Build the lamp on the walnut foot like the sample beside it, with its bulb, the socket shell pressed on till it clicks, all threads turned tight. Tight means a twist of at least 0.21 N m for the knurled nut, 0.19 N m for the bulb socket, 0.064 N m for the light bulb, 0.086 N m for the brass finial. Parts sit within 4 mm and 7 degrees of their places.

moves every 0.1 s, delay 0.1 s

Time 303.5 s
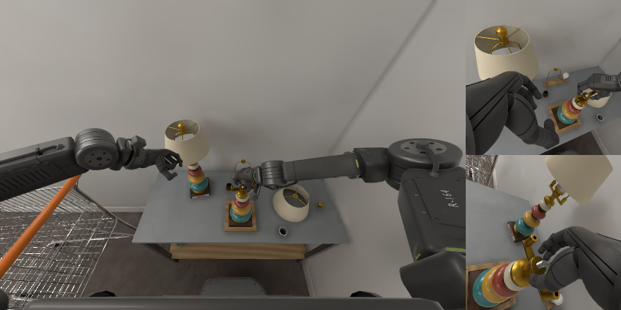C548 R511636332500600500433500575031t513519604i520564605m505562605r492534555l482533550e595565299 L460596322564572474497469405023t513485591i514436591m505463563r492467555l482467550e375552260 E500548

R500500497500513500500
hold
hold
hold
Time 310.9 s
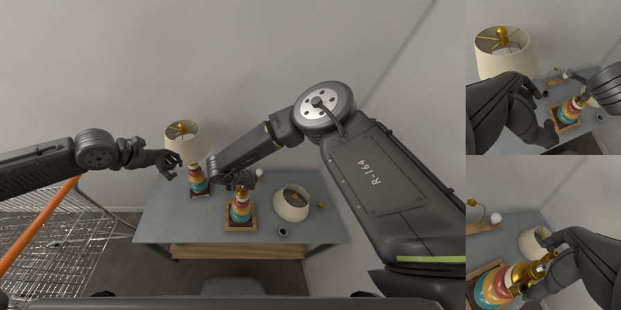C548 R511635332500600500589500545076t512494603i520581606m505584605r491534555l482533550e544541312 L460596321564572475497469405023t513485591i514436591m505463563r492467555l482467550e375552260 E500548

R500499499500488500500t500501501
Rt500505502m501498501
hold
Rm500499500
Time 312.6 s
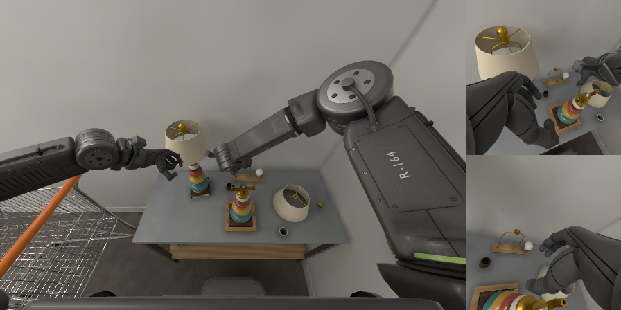C548 R505627350491600504548500588048t513510605i520571606m505569606r492534555l482533550e555536311 L460596322564572474497469405023t513485591i514436591m505463563r492467555l482467550e375552260 E500548

R491523534506471524500t500503500i500499500m500498500r499500500e552547501
R493524530505475528500t501515498i499493499m500492498r499500498l500500499e546545497 Le500501502
R495524526503476530500t499500500i500498500m500499500r499500500l500500501e543547494 Le500501502
R498524523502476530500t499496500i500499500m500502500l500500501e540552490
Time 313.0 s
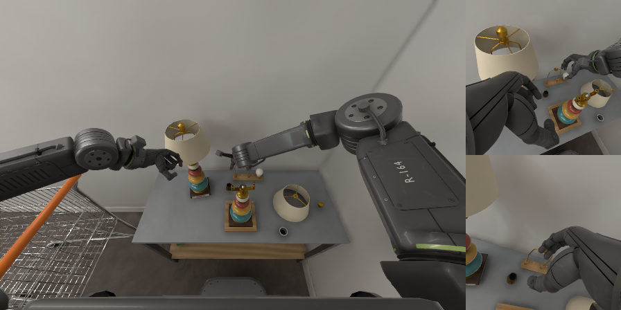C548 R500633360464593502519505598034t513518604i520566605m505564605r491534555l482533549e569549311 L460596321564572475497469405023t513485591i514436591m505463563r492467555l482467550e375551260 E500548

R502524520502474528500r500500501e532552489
R508524518502472525500e520543490
R511521515503472522500
R511516513504475519500
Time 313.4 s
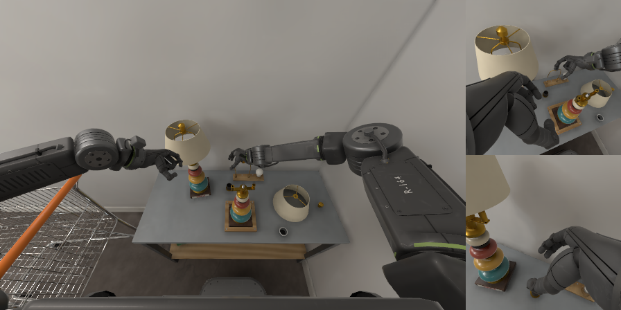C548 R500641366442580488488506599043t512511605i520567606m505568605r491534556l482533550e576563308 L460596321564572474497469405023t513485591i514436591m505463563r492467555l482467550e374551260 E500548

R509509510504481515500
hold
hold
hold
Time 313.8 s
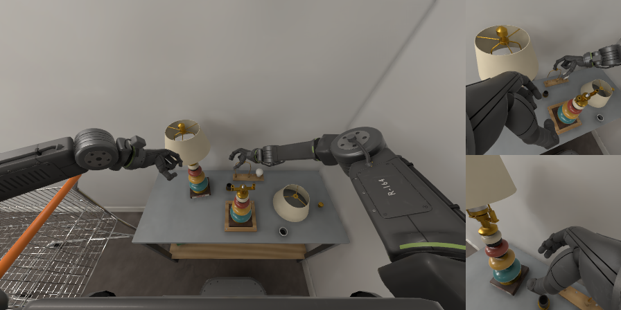C548 R502643368434573481472500596044t512511605i520567606m505568605r491534556l482533550e572564309 L460596321564572474497469405023t513485591i514436591m505463563r492467555l482467550e375551260 E500548

hold
hold
hold
R501501499 L501501499
R501505499e499507500 L501504499e500506501
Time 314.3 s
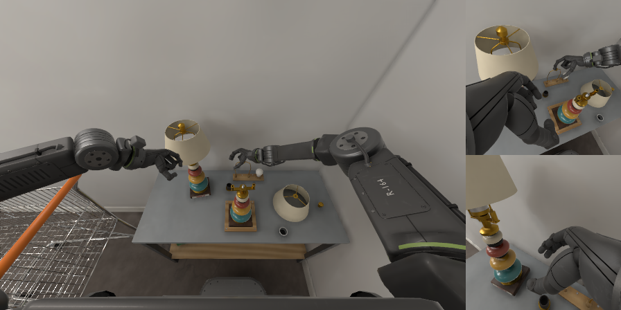C548 R502643368434573481472500596044t512511605i520567606m505568605r491534556l482533550e572564309 L460596321564572474497469405023t513485591i514436591m505463563r492467555l482467550e375551260 E500548

R501510499e499513500 L501510499e500512501
R501517498e500520500 L501517498e500519501
R501524498e499526500 L501524499e500525501
R501531498e497532500 L501531499e500529501
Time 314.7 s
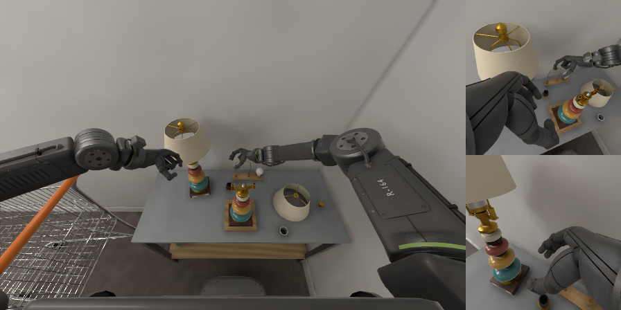C548 R502643368434573481472500596044t512511605i520567606m505568605r491534556l482533550e572566309 L460596321564572474497469405023t513485591i514436591m505463563r492467555l482467550e375553260 E500548

R501533499e496534500 L501533499e501530502
R501531499e496532500 L501532499e501529502
R500528499e497529500 L501528499e500526501
R501527498e498528500 L501527498e500527501
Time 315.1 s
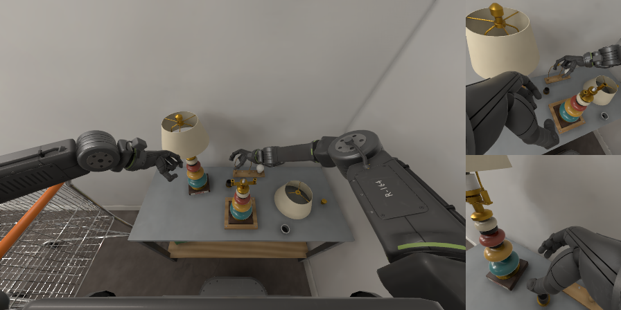C548 R502645368434573481472500596044t512511605i520567606m505568605r491534556l482533550e572567309 L460598321564572474497469405023t513485591i514436591m505463563r492467555l482467550e375552260 E500548

R501526498e498527501 L501525498e500526501
R501526499e498528501 L501527498e500528501
R501527499e498529501 L501528499e500529501
R501529499e498530500 L501529499e501530502
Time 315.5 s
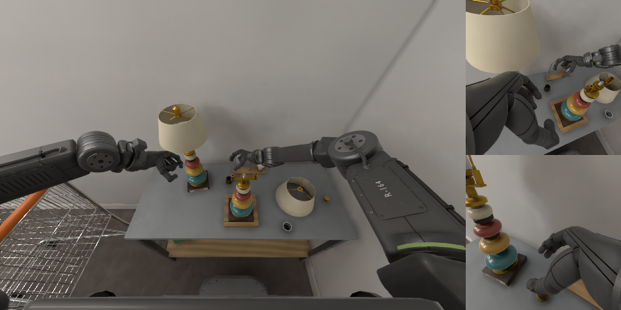C548 R502645368434573481472500596044t512511605i520567606m505568605r491534556l482533550e572567309 L460598321564572475497469405023t513485591i514436591m505463563r492467555l482467550e375553260 E500548

R501528499e498529500 L501527499e500529502
R501528498e498529500 L501527499e500528501
R500525498e498527500 L501526499e500526501
R501524498e498525500 L501524499e500524501
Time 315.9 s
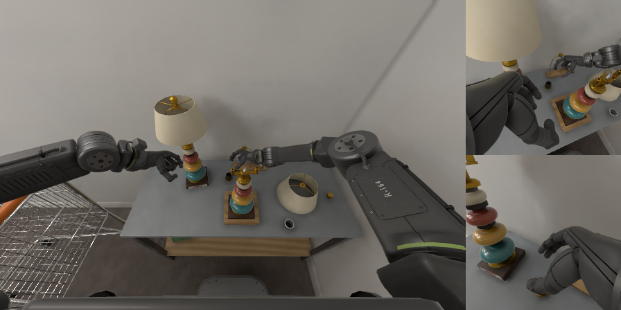C548 R502645368434573481472500596044t512511605i520567606m505568605r491534556l482533550e572568309 L460598321564572474497469405023t513485591i514436591m505463563r492467555l482467550e375553260 E500548

R501522499e498524501 L501522499e500523501
R501524499e498525501 L501524499e500525501
R500526499e498527501 L501526499e500528501
R500528499e498530501 L501529499e500530501
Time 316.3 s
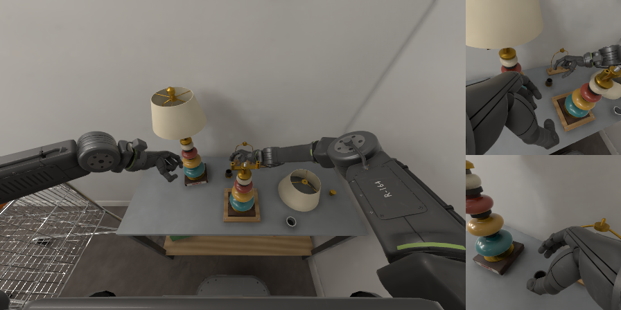C548 R502645368434573481472500596044t512511605i520567606m505568605r491534556l482533550e572566309 L460598322564572475497469405023t513485591i514436591m505463563r492467555l482467550e375552260 E500548

R501528499e499530500 L501528499e500530501
R501524499e500526500 L501524499e500528501
R501518498e500520501 L501518499e500523501
R501511498e500513501 L501511498
